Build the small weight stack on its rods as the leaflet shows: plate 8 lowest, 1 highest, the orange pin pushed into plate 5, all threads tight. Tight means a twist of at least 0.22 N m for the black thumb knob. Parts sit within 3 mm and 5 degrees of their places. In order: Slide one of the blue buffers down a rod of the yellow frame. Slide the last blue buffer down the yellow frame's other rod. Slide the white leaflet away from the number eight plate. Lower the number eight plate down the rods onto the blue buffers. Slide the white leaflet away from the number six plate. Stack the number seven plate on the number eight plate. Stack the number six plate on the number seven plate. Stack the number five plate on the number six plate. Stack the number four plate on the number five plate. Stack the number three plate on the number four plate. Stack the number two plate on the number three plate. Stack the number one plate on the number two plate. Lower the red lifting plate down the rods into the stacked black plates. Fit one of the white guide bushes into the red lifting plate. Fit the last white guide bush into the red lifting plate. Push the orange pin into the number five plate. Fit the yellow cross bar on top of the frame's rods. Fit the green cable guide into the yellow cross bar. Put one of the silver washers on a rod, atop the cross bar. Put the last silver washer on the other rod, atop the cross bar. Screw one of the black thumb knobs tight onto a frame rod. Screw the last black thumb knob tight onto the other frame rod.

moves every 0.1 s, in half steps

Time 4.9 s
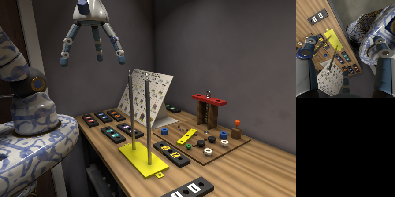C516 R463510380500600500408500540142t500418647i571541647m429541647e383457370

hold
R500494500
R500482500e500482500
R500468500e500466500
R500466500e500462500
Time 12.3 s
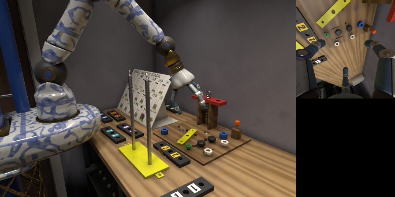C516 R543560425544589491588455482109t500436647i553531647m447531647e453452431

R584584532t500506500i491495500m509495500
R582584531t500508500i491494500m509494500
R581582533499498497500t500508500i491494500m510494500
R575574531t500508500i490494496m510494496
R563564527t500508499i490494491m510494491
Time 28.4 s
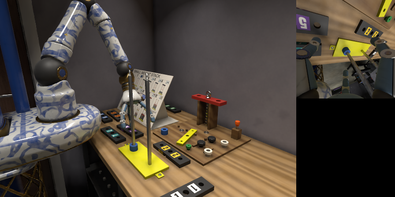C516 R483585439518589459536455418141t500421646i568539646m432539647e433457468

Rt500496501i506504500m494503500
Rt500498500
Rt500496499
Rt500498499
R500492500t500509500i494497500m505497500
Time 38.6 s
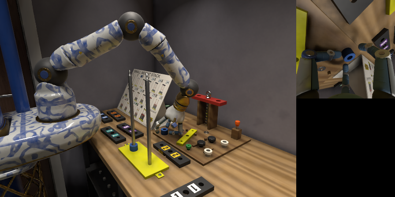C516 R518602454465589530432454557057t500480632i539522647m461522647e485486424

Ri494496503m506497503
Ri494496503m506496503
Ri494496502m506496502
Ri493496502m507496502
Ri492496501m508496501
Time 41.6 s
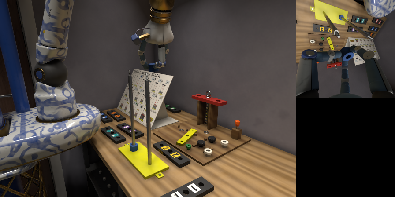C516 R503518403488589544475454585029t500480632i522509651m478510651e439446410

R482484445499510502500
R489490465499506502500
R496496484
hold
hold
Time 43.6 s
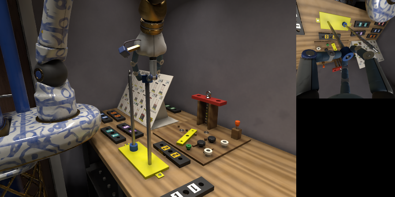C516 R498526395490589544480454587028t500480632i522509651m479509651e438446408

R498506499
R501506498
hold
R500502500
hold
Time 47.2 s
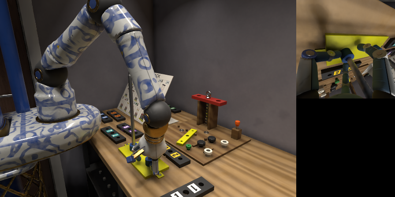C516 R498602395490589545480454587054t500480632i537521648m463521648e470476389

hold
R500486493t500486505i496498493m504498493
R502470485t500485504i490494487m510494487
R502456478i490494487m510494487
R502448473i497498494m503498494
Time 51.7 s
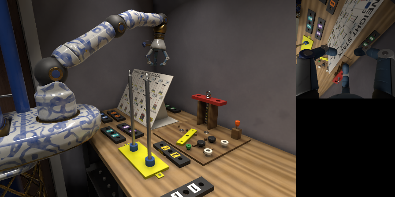C516 R509534524486598489581518555046t500469633i527516632m473516632e463482472

R503522499
hold
hold
hold
hold
R504514498500502500500
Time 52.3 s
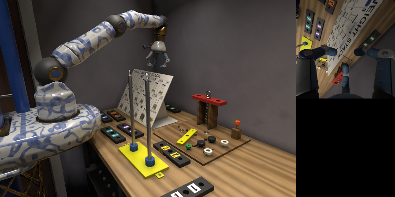C516 R510535524486598490582518555046t500469633i527516632m473516632e463482472

R507530492500504500500
R503544488
R497548486502502501500
R493540489
R491526492
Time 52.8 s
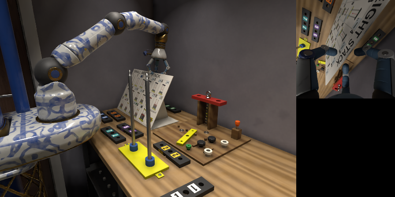C516 R510546522485598490583518553046t500469633i527516632m473516632e464479469

hold
hold
R500500500
hold
Rt500501500i498499500m502498500
Rt500503500i496498500m504497500
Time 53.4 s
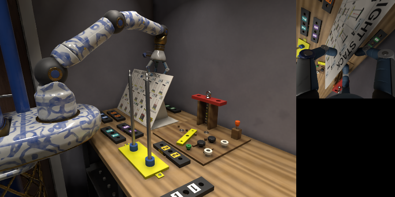C516 R509548521485598491583518553046t500469633i527515632m473516632e463478468

Rt500503500i496498500
Rt500504500i496498500m504498500
Rt500506500i496497500m504498500
Ri496497500m504498500
Rt500504500i496497500m504498500
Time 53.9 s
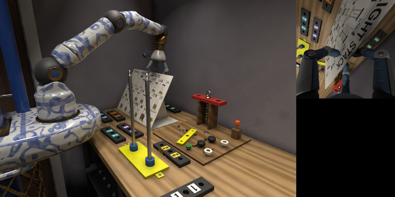C516 R509548521485598491583518553031t500476633i521512632m479512632e463478468

Rt500503500i496498500m504498500
Rt500503500i496498500m504498500
Rt500503500i496498500m504498500
Rt500504500i496498500m504497500
Rt500504500i496498500m504497500
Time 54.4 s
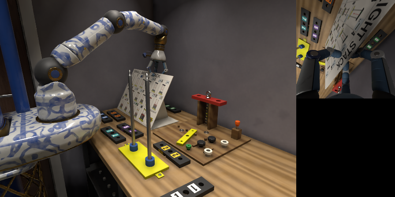C516 R509548521485598491583518553019t500481633i515509633m485509633e463478468

Rt500504500i496497500m504497500
Rt500505500i496497500m504497500
Rt500505500i495497500m505497500
Rt500505500i495497500m505497500
Rt500502500i495497500m505497500
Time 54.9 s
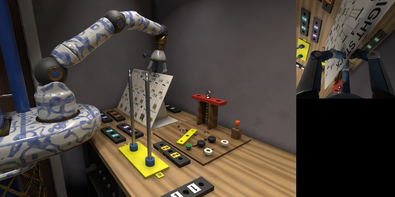C516 R509548521485598491583518553007t500488633i509506634m491506634e463478468

Rt500500499i495496499m505496499
Rt500502498i497498497m503498497
Rt500505497i496497495m504497495
Ri495496494m505496494
R498498499t500505497
R498498496501502498500t500505497
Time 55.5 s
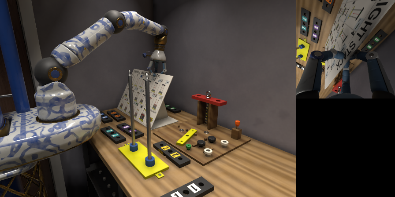C516 R509548521485598490583518553003t500488633i507505633m493505633e463478468

R496498495
R494498494500502500500
R494500491500502500500
R492500490500502500500
R492500490500502500500
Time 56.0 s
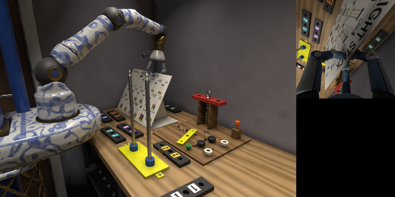C516 R507547520485598491584518552003t500489632i507505633m493506633e462474466

R494500494
R498502496500502500500
hold
hold
R498502496
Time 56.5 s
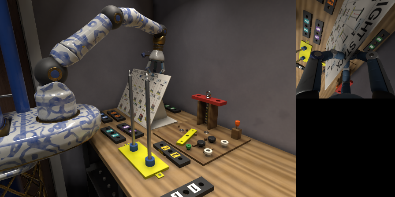C516 R506547519484598491584518551003t500489632i507505633m493506633e461473465

R492502493501502498500
R487500487501504498500
R484500483500504500500
R484500481500504500500
R483502482500506500500
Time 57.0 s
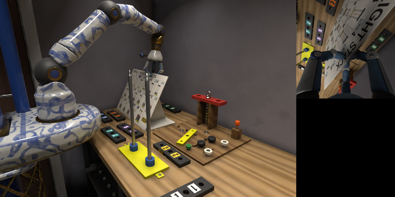C516 R504547516484598492586518549003t500489632i507506633m493506633e459469462

R483502485
R488502488500502500500
R492500493500502500500
hold
hold
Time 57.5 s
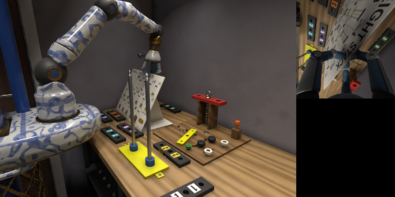C516 R501547513484598492587518545003t500489632i507506632m493506633e457465460

R500502500
hold
R497502498
R495502497
R493502496
R493502496
R498502499
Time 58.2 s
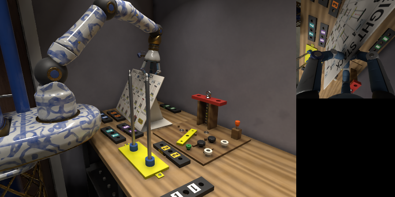C516 R500547512484598492587518545003t500489632i507506632m493506632e456464459

R502504504
hold
hold
hold
Rt500503499i497497497m503497497
Rt500495500i505501499m495501499
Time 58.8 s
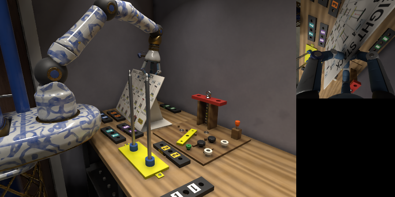C516 R500547512484598492587518545003t500489632i507506632m493506632e457465460

Rt500486501i514506500m486506500
R500500500t500484502i517508501m483508501
Ri516508501
Ri511505500
Ri507503500m498501500
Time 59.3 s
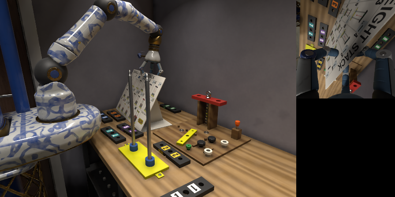C516 R500548512484598492587518546040t500472633i525515633m476514633e457465460

Rt500500499i502500500
Rt500500499i498499500
Ri496498500
hold
hold
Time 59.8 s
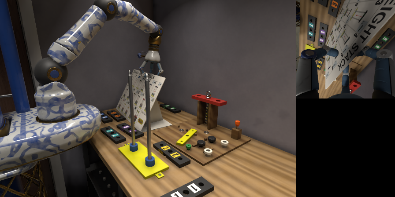C516 R500548513484598492587518546040t500472633i525514633m476514633e457465460

R503490502
R509478505
R518462509499502497500
R525448513501506494500
R523446512503510490500
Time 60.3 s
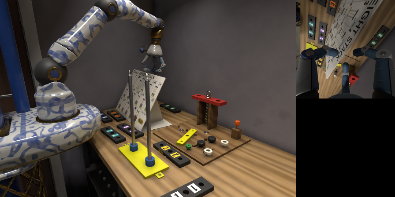C516 R505538515487599493589515543040t500472633i524514633m476514633e457466461

R519452511503514490500
R512466507502512492500
R509478505503506495500
R506490501502502497500
R503496499
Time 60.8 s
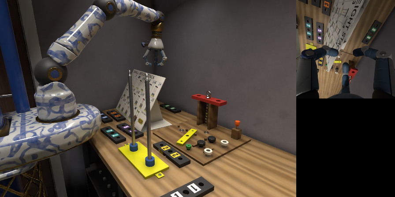C516 R507532516492600496593509537040t500472633i524514633m476514633e456465461

R500500500
hold
Rt500509501i494497503m506497503
Rt500507506i507504504
Rt500513500i513507504m510494495
Rt500518492i512507504m511493493
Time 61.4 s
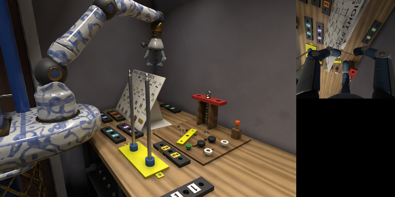C516 R507532516492600496592509537033t500479636i526515636m481512635e456465461

Rt500519491i507504503m511493492
Rt500517489i504502503m510494491
Rt500516488i504502503m510495491
Rt500516488i504502503m509494491
Rt500515487i504502503m509493491
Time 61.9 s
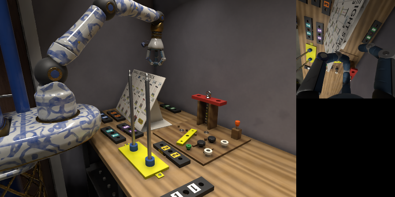C516 R507532516492600496592509537024t500502626i539522642m490509627e456465461

Rt500515486i504503502m508492491
Rt500515486i504503502
Rt500514486i505503502m508491491
Rt500514485i504502502m508491491
R502502501t500512484i505502502
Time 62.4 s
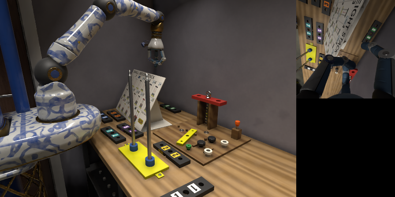C516 R507532516492600496592509537039t500518613i545526645m490507624e456465461

R510510506500502500500t500509486i505503501m509494491
R519524514501502498500i505503501
R534546525502504497500i505503501
R545566534502504497500t500502499i504503501m508494492
R548578536503504495500i504503501m508495492
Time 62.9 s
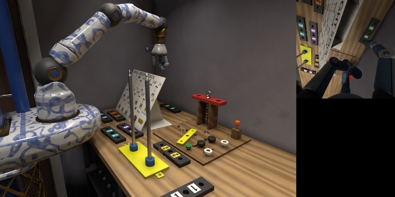C516 R514541521493600497593508535047t500528598i553531647m495503620e461473466

R546586535503506495500t500500502i504502501m508495492
R541590532504506493500t500500503i505502501
R536594526504504493500i505503500m508496491
R530598520504504493500t500500503i505503500m508496491
R523600516504506493500t500500503i505503500
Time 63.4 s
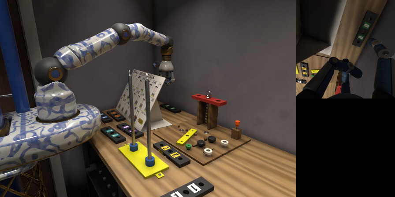C516 R525566529497600500595503530052t500529600i560535648m497501619e469492473

R514600511503506495500i505503500m508496491
R510602506503506495500i505503499m508496491
R505594503501504494500i506503499
R502582501501504494500i505503498m508496490
R500558500503502495500i504502499m508496490
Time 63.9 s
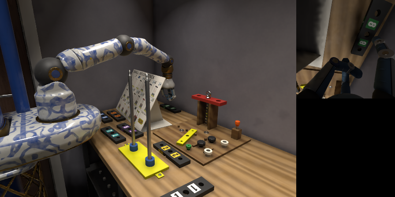C516 R527591531501600501597499526058t500529600i569540647m499501619e471503476

R498534499
R500514500m508496490
R500504500m508496489
hold
Rm507496489
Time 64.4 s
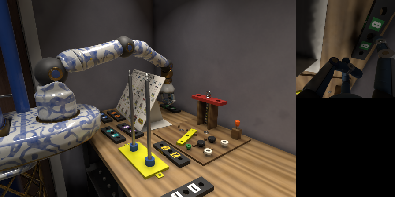C516 R527596531502600502597497526059t500530600i571541647m501499618e471504476

Rm507496489
R500500500
R500506500
R500516500
R500526500
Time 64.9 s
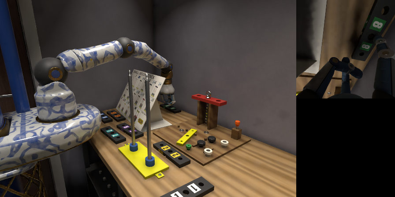C516 R527598531502600502597497526060t500530599i571541647m502499618e471505477

R500534500m507496489
R500534500m507496489
R500524500501502498500
R500514496
R500510488497500501500i495498502
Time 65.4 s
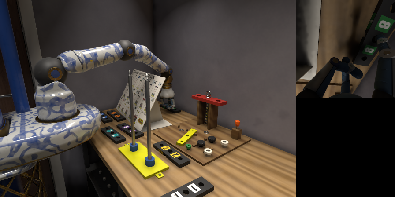C516 R527604531503600504597496525064t500530599i576542645m503499618e472508477

R502506478495500504500i491497503
R501502463492500505500i486496505
R502502454491500506500i485495506m507496489
R503500448491500506500m507496489
R504498447491502506500
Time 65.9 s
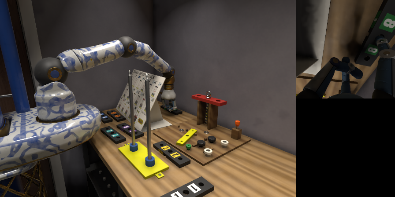C516 R528604521499600500597501526062t500530599i572542646m503498617e474504473

R505496445491502506500i489496504
R503496448493500508500i490497503
R503498448493500508500
R503496448492500505500m507496489e513488475
R503496448492502505500e512488477
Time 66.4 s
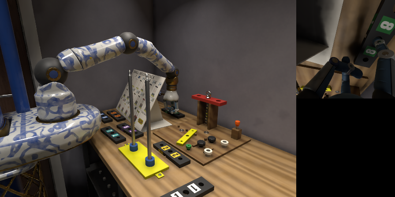C516 R529603509495600495596506526059t500530599i567541648m504498617e477500467

R502496450494502506500m507496488
R504496451494500506500
R504496455494500506500m507496488
R503496460494502506500
R501496468495500504500
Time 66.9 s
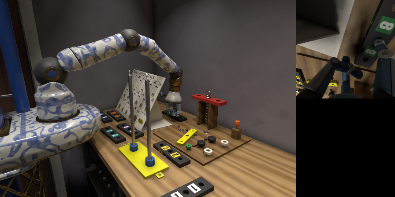C516 R529602496490599491596512525059t500530599i567541648m505498617e479497462

R502498478496500502500
R501500487m507496488
Rm507496488
R500496500
R499492506m507495488
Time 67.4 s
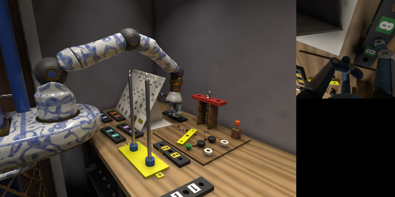C516 R529601494489599490596513525060t500530598i566540648m506497617e479497461

R500482507
R500466504504500498500
R498452499505500496500
R497448498505500496500
R500454500m507496488
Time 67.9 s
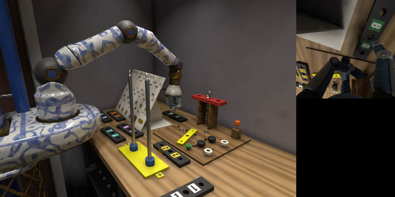C516 R529591495492599493596510525057t500530599i561539649m506496616e477489460

R500468500501500498500
R500482500m507496488
hold
hold
hold
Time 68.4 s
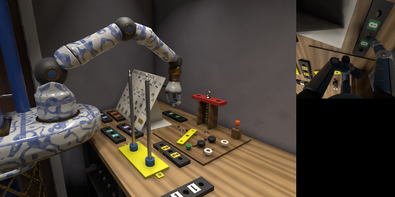C516 R529588495492599493596509525057t500530599i561539649m507496616e475486459

R503502511503496499500m507496488
R506504525504490498500m507496488
R511510547506480494500
R514514562507472492500m507496488
R515514563509472494500
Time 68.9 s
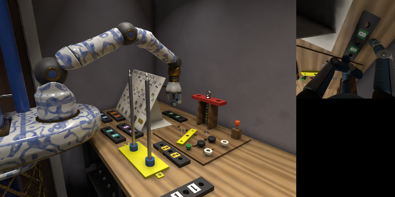C516 R532590506497600496591504541058t500530598i561539650m508496616e476491462

R513512555509476494500
R509510538506482494500
R506506525505488496500m507496488
R504502512
Rm507496488
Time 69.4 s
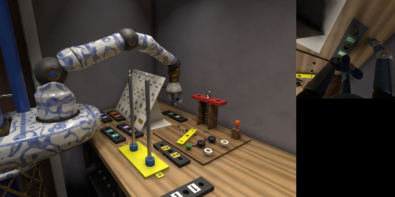C516 R534592513500600500586500551058t500530598i561539650m508496616e477497465

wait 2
Rt500496510m505497493
Rt500480531i503501499m492504515
Rt500444550i507501498m463521533
Rt500401543i509502498m437539531
Rt500412522i507502498m435541512
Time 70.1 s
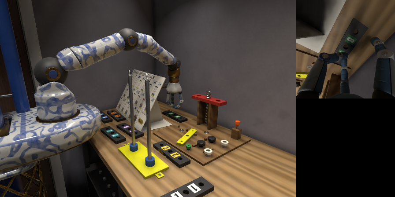C516 R534592513500600501586500551070t500477649i567540648m474512649e477496465

Rt500447499m458527498
Rt500477494m477514494
hold
Rt500494498
Rt500505500i503501498m497502498
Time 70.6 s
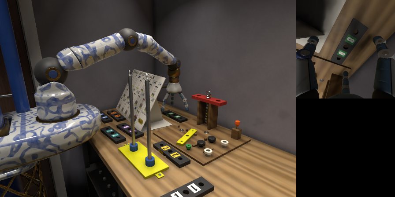C516 R534592513500600501586500551142t500418647i570541647m429541647e477496465

Rt500519505i503501499
Rt500519505i502501499m498501499
Rt500516503
hold
Rt500506500
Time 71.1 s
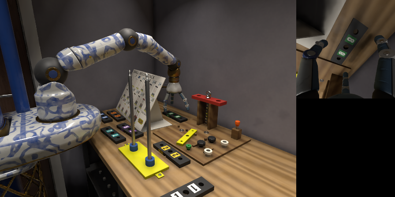C516 R534592513500600501586500551136t500441652i573542646m427542645e477496465

Rt500506500
Rt500506499
Rt500505499
Rt500505499
Rt500506499
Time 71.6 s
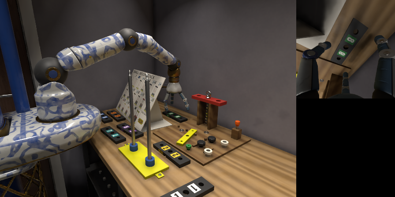C516 R534592513500600501586500551130t500450651i573542646m427542645e477496465

Rt500506499
Rt500505498
R500506500t500505498
R500516500t500505498
R498530499t500506498
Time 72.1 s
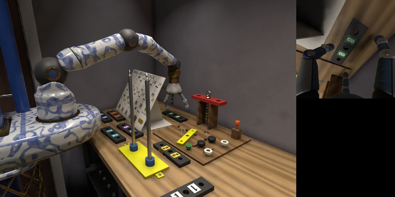C516 R534593513500600501586500551124t500459648i573542646m427542645e477497465

R499544497498500499500t500505498
R499548497t500505497
R500542500t500503498
R500532500
R500522500
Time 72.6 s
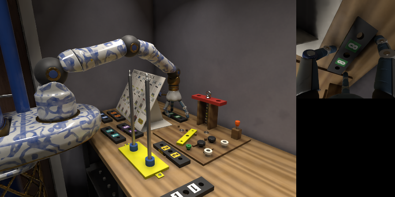C516 R534604513500600500586500551119t500466645i573542646m427542645e478504467

R500514500t500499501
hold
Rt500501500
Rt500502499
Rt500504498
Rt500501500i496498501m504498501
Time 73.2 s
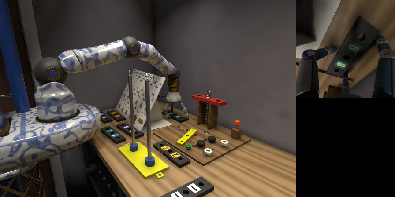C516 R534606513500600500586500551118t500468644i573542645m427542645e478505467

Rt500505501i484491506m516491506
Rt500506505
Rt500506504i484491505m516491505
Ri484490504m516491504
Ri485490503m515489503
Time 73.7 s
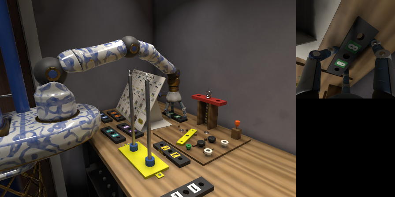C516 R534605513500600500586499551095t500471648i560536650m442536651e478504467

Ri485489503m514487503
Ri486488502m513485502
Ri486487502m512484502
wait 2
Rt500508497i507504497m493501497
R496514495498500503500i513507495m490505495
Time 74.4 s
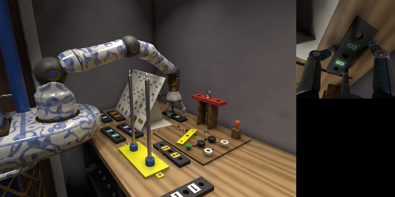C516 R534605513501600501586499551090t500470649i556533651m445533651e478504467

hold
Rt500504499m495500497
Rt500502500m500498499
Rm502497500
Rm503496500
